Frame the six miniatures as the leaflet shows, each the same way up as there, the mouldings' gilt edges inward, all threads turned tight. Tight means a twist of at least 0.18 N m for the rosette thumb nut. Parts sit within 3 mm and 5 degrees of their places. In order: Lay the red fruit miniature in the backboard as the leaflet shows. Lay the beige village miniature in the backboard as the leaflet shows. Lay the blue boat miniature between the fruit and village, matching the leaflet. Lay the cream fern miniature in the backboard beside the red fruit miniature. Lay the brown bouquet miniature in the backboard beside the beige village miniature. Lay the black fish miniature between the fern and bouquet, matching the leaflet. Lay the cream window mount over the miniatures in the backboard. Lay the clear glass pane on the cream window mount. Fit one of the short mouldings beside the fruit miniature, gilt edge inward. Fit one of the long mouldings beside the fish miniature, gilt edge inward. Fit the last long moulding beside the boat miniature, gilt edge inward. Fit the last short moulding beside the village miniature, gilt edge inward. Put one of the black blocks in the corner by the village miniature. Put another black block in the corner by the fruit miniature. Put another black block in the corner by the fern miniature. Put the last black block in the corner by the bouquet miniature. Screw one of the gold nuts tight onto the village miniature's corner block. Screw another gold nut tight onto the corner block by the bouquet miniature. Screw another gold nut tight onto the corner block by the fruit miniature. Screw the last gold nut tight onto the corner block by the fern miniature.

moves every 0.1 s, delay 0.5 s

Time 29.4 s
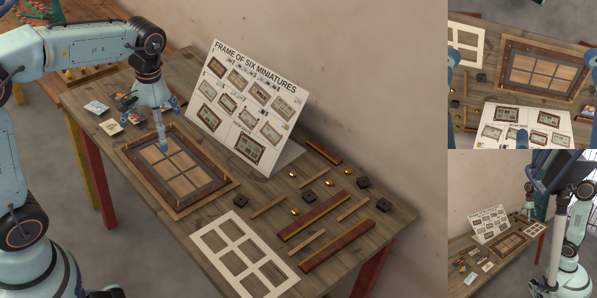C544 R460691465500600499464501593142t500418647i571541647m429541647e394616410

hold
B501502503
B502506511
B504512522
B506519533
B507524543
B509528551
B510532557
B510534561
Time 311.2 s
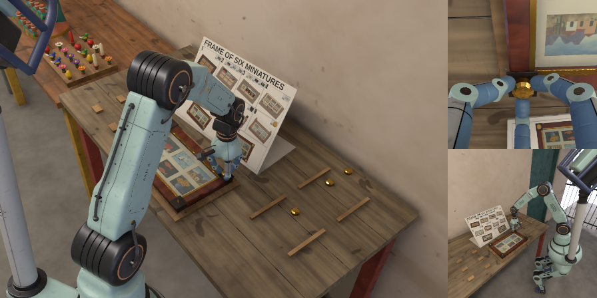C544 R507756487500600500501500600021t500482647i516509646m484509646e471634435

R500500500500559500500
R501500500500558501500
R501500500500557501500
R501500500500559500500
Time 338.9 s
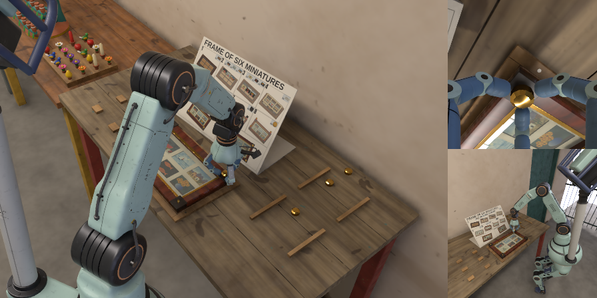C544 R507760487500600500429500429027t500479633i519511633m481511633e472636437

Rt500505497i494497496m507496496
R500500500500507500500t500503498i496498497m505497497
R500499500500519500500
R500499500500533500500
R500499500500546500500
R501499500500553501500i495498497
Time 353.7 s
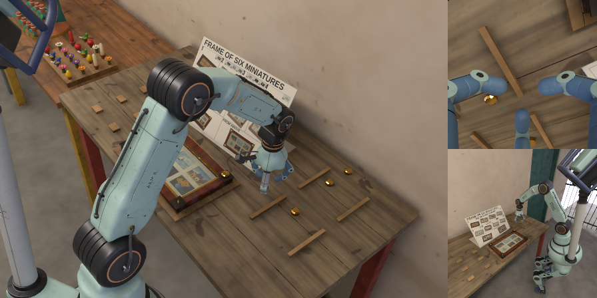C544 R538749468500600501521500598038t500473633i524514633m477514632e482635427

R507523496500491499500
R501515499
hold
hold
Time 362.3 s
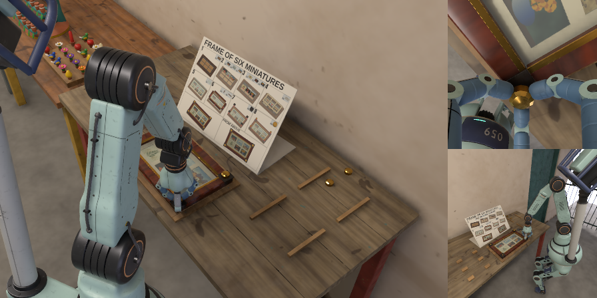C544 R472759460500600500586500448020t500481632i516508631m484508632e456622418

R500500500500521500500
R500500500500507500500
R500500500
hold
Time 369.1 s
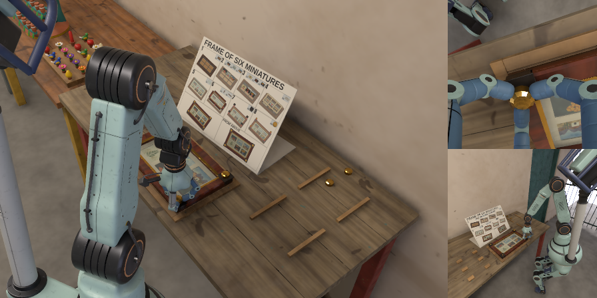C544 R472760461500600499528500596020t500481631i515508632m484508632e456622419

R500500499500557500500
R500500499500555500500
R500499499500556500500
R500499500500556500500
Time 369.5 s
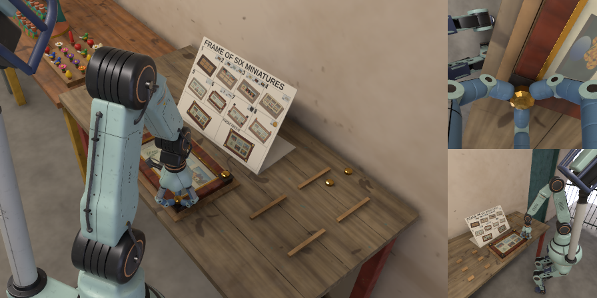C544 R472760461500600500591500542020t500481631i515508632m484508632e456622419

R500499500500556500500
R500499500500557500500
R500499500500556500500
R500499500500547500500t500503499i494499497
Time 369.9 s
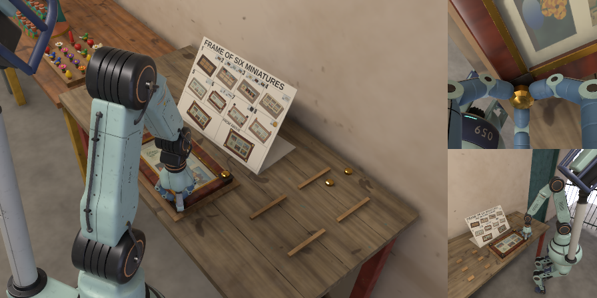C544 R472760461500600500591500459020t500481632i516508632m484508632e456622419

R500499500500537500500
R500500500500522500500
hold
hold
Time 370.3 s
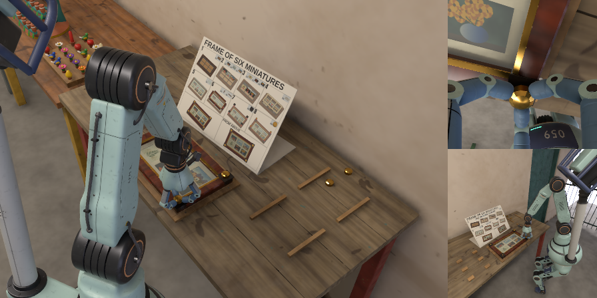C544 R472759461500600500529500404020t500481632i516508632m484508632e456622419

hold
R499494500500497500500
R499489500500492500500
R500491500500479500500
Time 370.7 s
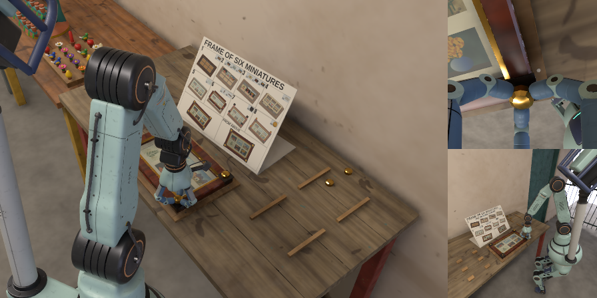C544 R472759461500600500484500401020t500481632i515508632m484508632e456622418

R501496500500466500500
R500498500500458500500
R500498500500454500500
R500498500500453500500
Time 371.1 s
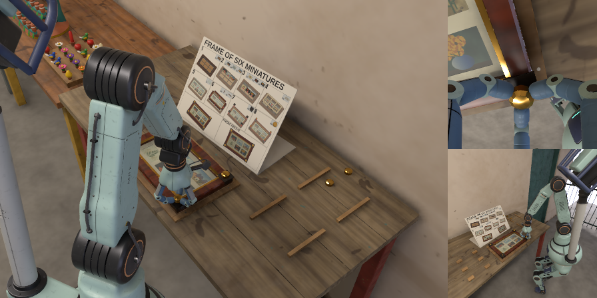C544 R472757461500600500487500401020t500481632i515508632m484508632e455622418

R500498500500453500500
R500499500500453500500
R500499500500452500500
R500498500500452500500
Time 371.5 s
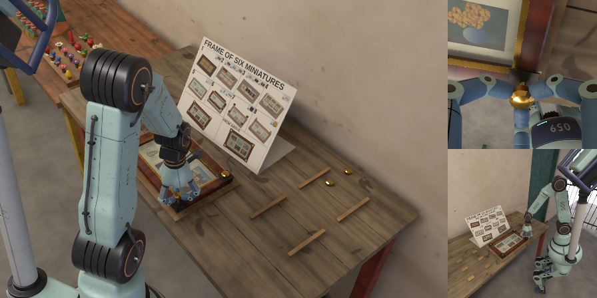C544 R472755461500600500539500408020t500481632i515508632m484508632e454621415

R500498500500452500500
R500498500500452500500
R500499500500453500500
R500499500501452500500
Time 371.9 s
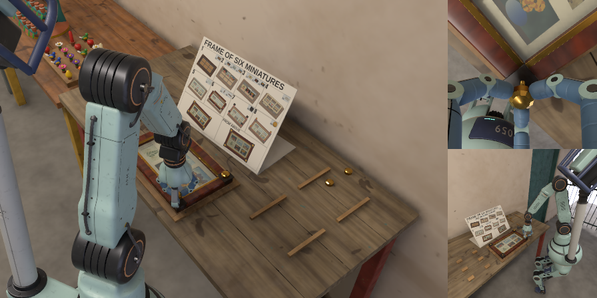C544 R472755461500600500590500456020t500481632i515508632m484508632e454621415

R500498500500452500500
R500498500500453500500
R500499501500452500500
R500499500500453500500
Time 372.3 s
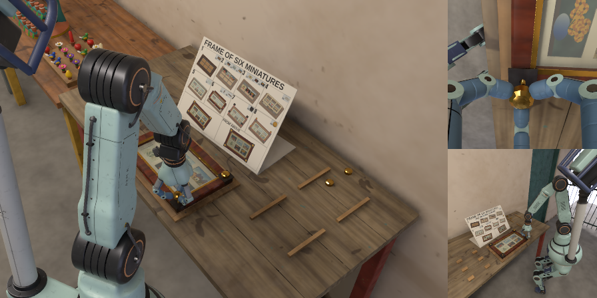C544 R472754461500600500597500526020t500481632i515508632m484508632e454620414

R500498500500453500500
R500498500500452500500
R500499500500452500500
R500499500500453500500
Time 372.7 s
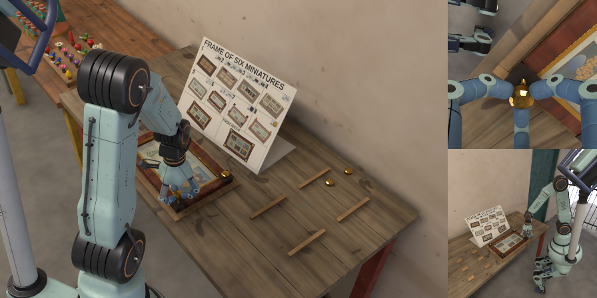C544 R472753461500600500555500584020t500481632i515508632m484508632e454620414

R500498500500453500500
R500498500500453500500
R500498500500452500500
R500499500500452500500
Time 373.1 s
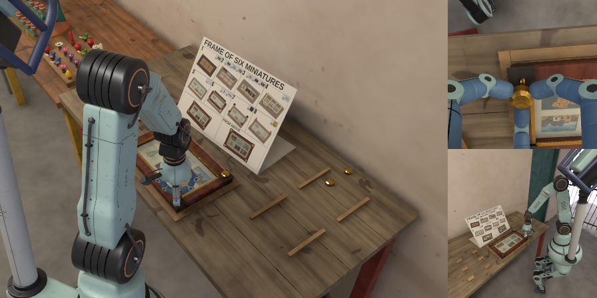C544 R472753461500600500485500599020t500481632i515508632m484508632e453620413

R500499500501452500500
R500498500501453500500
R500498499500456500500
R500499500500465499500
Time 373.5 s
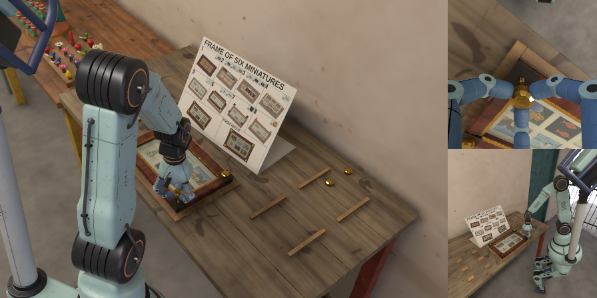C544 R472752461500600500424500565020t500481632i515508632m484508632e453620413

R500499500500475499500
R499499500500487500500
hold
hold
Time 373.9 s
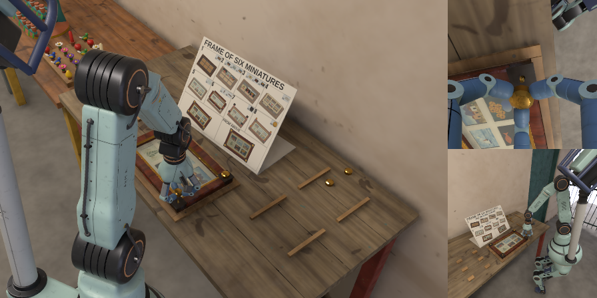C544 R472751461500600500400500500020t500481632i515508632m484508632e453619412

R501500500500500500500
hold
R500500500
R500501500t500504498i495500498m506496497
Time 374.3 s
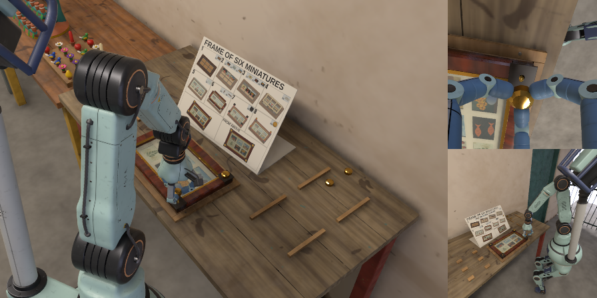C544 R471751461500600500405500469020t500481632i515508632m484508632e453619412

R500508499
R500515499
R501517499
R501514499
R500510499
R500507500
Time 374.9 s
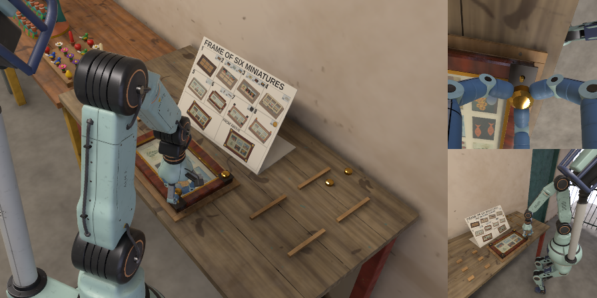C544 R472752461500600500405500469020t500481632i515508632m484508632e453619412

hold
hold
hold
R500502499
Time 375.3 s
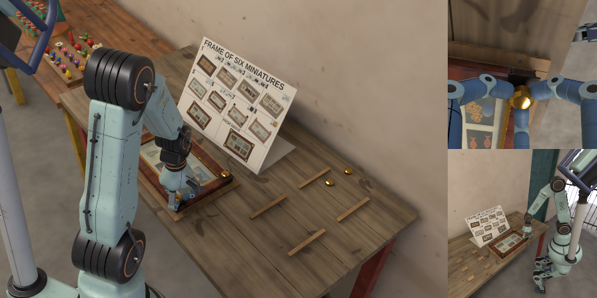C544 R472758460500600500405500469020t500481632i515509632m484508633e455622418

hold
R501502498
hold
Ri495498497
hold
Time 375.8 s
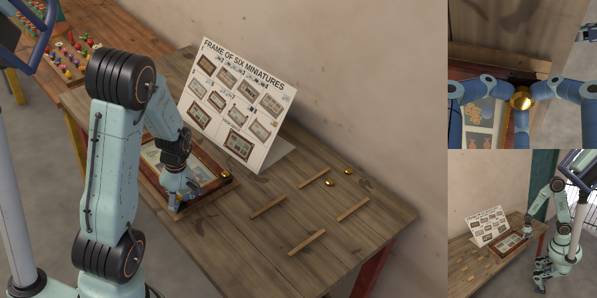C544 R472759460500600500405500469020t500481631i515509632m484508632e456622419

hold
R500502500
R499502500
R499502501
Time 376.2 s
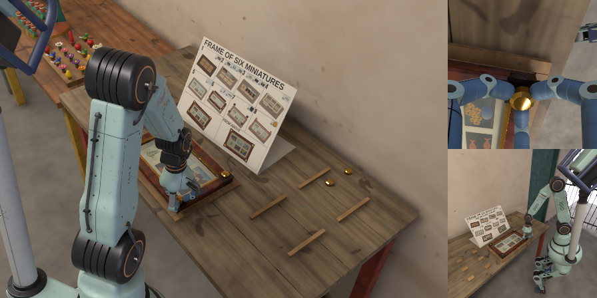C544 R472759460500600500405500469020t500482631i515509632m484508632e456622418

R499502501
R498502501t500502499i496498498m507497496
R498502502
hold
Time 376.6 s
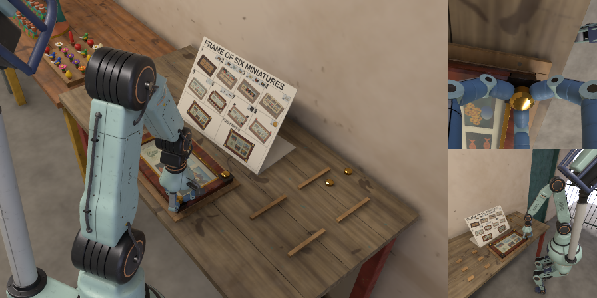C544 R472759460500600500405500469020t500481631i515509631m484508632e456622419

hold
hold
hold
R500499500500513500500
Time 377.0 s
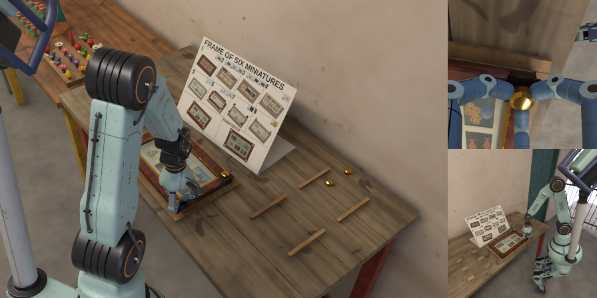C544 R472759461500600500405500469020t500481631i516508631m484508632e456622419

R500499500500528500500
R500500500500541500500
R500500500500550500500
R501500500500555500500
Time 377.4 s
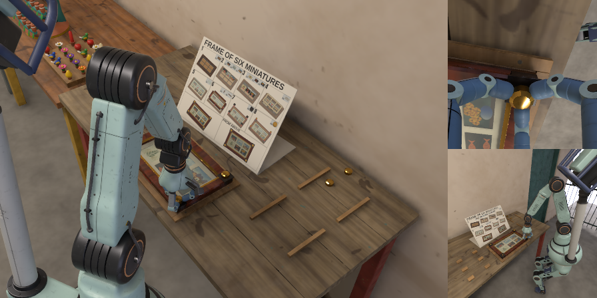C544 R471760461500600500405500469021t500481632i516508632m484508632e456622420

R501500500500556500500
R500500500500556501500i494499498m506495496
R500500500500556501500
R500500500500556500500
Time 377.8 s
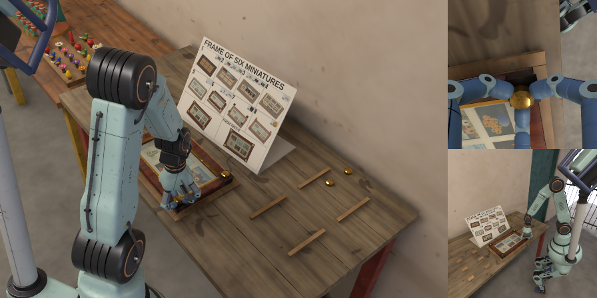C544 R471760461500600500401500517020t500481631i516508632m485509632e456622420

R500500500500557500500i494499497
R501500500500557500500
R501500500500557501500
R500500500500556501500
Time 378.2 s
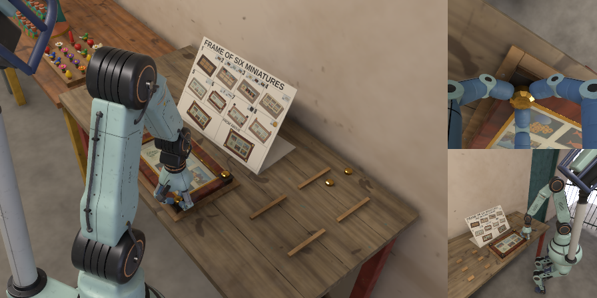C544 R471760461500600500446500584020t500481631i516508632m485509632e456622420

R500500500500555500500
R500500500499556500500
R500500500500556500500
R500500500500557500500
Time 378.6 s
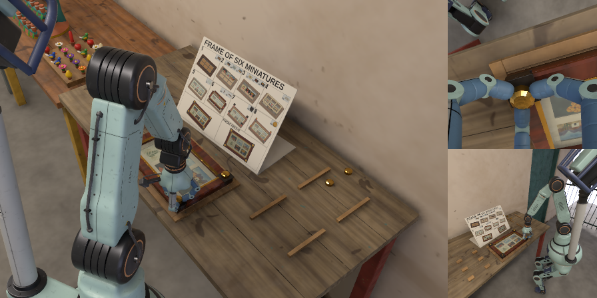C544 R472760461500600500529500596020t500481631i516508632m485509632e456623420

R500500499500557500500
R500500500500556500500
R500499500500556500500
R500499500500555500500
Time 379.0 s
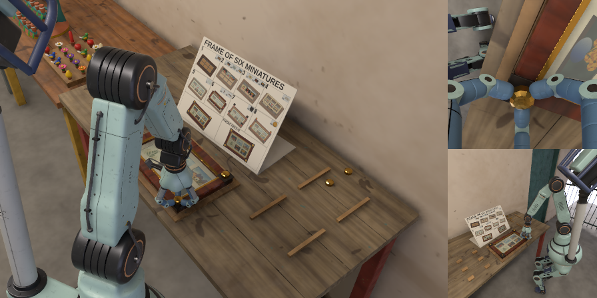C544 R472760461500600500590500543020t500481631i516508632m485508632e456623420

R500499500500557500500
R500498500500556500500
R500498500500555500500
R500498500500548500500
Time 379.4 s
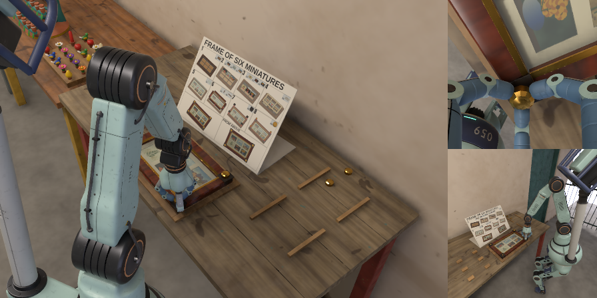C544 R472760461500600500592500460020t500481631i516508632m484508632e456623420

R500499500500538500500
R500499500500522500500t500503499i494500497m507495495
hold
hold
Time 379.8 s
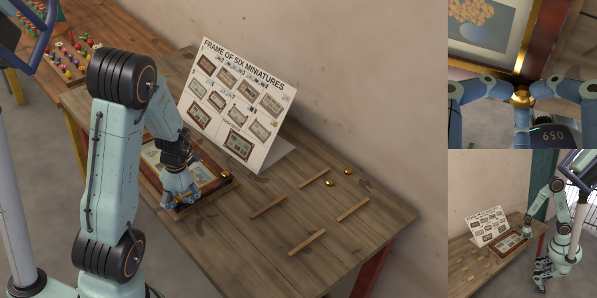C544 R472760461500600500530500405021t500481632i516508632m484508632e456622420

Rm506495495
R500499500500498500500t500502499i496500498m505496497
R500498500500488500500t500501500i499500499m502499499
R500498500500474500500t500499500i501500500m499501500
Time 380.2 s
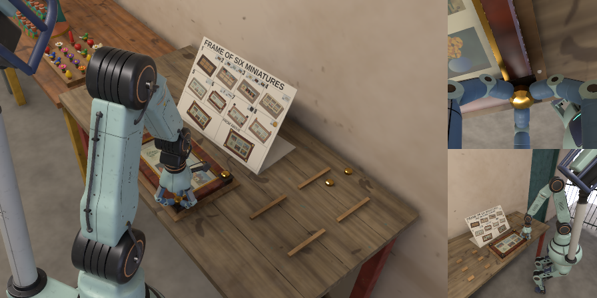C544 R472760461500600500485500401021t500481632i516509632m484508632e456622419

R500498500500461500500t500497500i503501500m498502500
R500498500500451500500t500495499i504502499m497502499
R500498500500446500500m498502499
R500499500500445500500t500499500i502501500m498502500
